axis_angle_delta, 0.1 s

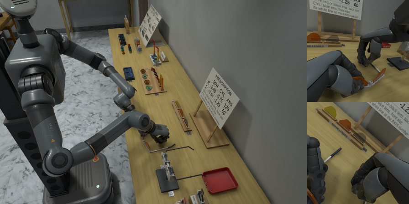R 539 -293 28, -2 3 -100, 100 6 -2, 5, tips 16 36 122, 24 57 125, 6 57 124, -13 42 57. L 471 -231 30, -12 -76 -65, -98 17 -3, 0, tips 17 -40 123, 24 -52 125, 6 -53 124, -13 -42 57. Base. Camera 322 -967 868, 21 74 -64, 96 -27 0

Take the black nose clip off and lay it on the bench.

right position: 0.2 -0.1 -1.3; rotation: 0.18 -0.91 -0.37 0.2; gripper: 0.0; thumb: 0.7 3.7 -2.1; index: -0.2 -2.7 -1.3; middle: 0.0 -2.1 -1.2; ring: 0.0 -0.1 0.0
left position: 0.0 0.1 -2.0; rotation: 0.87 0.49 0.09 1.9; thumb: 0.7 -4.2 -2.6; index: -0.2 2.5 -1.2; middle: 0.0 2.1 -1.3; ring: 0.0 0.0 0.0
base: 0.0 0.0 0.0
